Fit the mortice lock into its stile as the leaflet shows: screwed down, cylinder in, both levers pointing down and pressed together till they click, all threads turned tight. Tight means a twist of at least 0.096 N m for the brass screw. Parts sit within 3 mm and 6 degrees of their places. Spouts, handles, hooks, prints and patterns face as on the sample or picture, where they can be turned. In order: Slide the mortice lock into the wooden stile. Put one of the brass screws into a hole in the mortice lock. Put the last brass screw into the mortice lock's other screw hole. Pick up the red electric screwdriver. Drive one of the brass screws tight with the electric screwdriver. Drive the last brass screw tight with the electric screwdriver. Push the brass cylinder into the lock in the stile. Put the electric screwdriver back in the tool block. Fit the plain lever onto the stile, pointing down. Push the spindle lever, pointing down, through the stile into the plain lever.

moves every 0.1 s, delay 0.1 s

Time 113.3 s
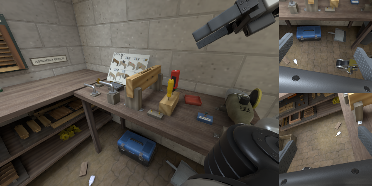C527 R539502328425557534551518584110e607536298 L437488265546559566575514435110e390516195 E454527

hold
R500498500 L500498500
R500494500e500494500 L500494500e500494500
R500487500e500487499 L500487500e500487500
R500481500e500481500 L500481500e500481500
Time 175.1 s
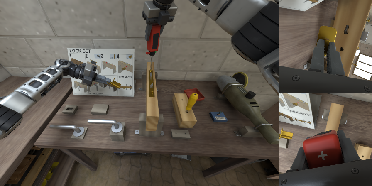C544 R516539379486593535592500538042e560514304 L461590366587549511550414492007e405563288 E502544

hold
hold
hold
hold
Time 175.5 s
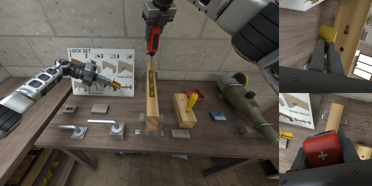C544 R515539379486593535592499538042e560514304 L461590366587549511550414492007e405563288 E502544

R500505501
hold
hold
hold
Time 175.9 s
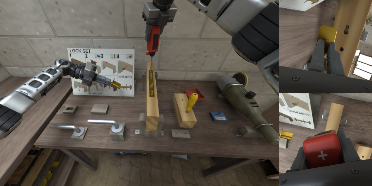C544 R516539379486593535592500538042e561515304 L461590366587549511550414492007e405563288 E502544

hold
hold
hold
hold
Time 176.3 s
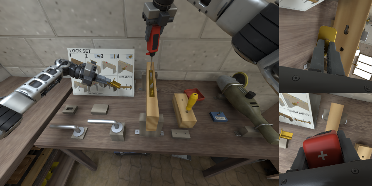C544 R516539379486593535592500538042e561515304 L461590366587549511550414492007e405563288 E502544

hold
hold
hold
hold
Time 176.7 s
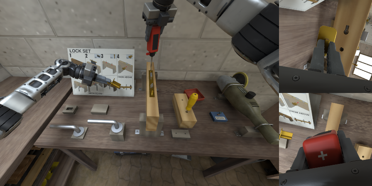C544 R516539379486593535592500538042e561515304 L461590366587549511550414492007e405563288 E502544

R499504501
hold
hold
R500504501
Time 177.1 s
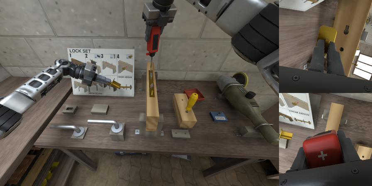C544 R516540379486593535593500538042e560515304 L461590366587549511550414492007e405563288 E502544

hold
R500505501
hold
hold
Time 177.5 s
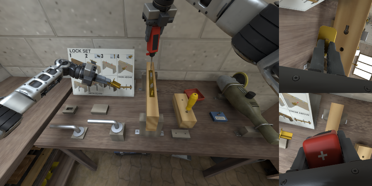C544 R516540379486593535592500538042e561515304 L461590366587549511550414492007e405563288 E502544

hold
R499505501
hold
R499505501
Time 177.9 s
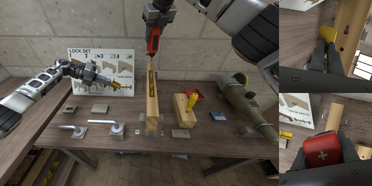C544 R516540379486593535593499538042e561515304 L461590366587549511550414492007e405563288 E502544

hold
R500506502
hold
hold
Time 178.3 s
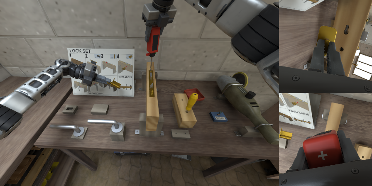C544 R515540379486593535592499539042e561515304 L461590366587549511550414492007e405563288 E502544

hold
R500507501
hold
hold
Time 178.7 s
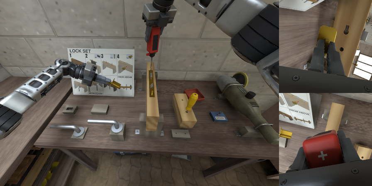C544 R515540379486593535592499540042e561515304 L461590366587549511550414492007e405563288 E502544

hold
R500508502
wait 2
R500504501
R499500500
R499499500499500501500
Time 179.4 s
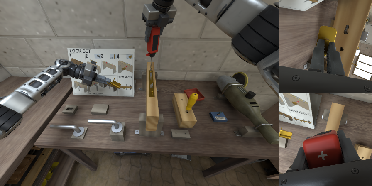C544 R515540379486593535592499540042e561515304 L461590366587549511550414492007e405563288 E502544

R499498499499498501500
R499496499
R499494499
hold
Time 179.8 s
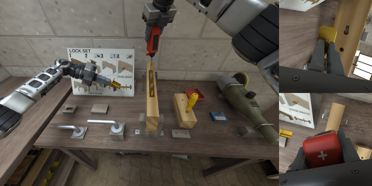C544 R515540379485593534591499541042e560515303 L461590366587549511550414492007e405563288 E502544

R499495498
hold
hold
hold
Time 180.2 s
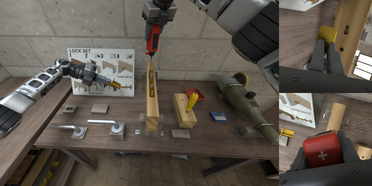C544 R515539378484593534591500541042e560514304 L461590366587549511550414492007e405563288 E502544

hold
hold
R501499500
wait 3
R500492500
R501485499500502500500
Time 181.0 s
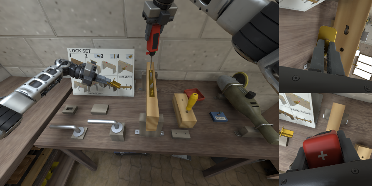C544 R515539378484593534591500541042e560514303 L461590366587549511550414492007e405563288 E502544

R500479492
R500478483500502499500
R499484470500502500500
R498492458
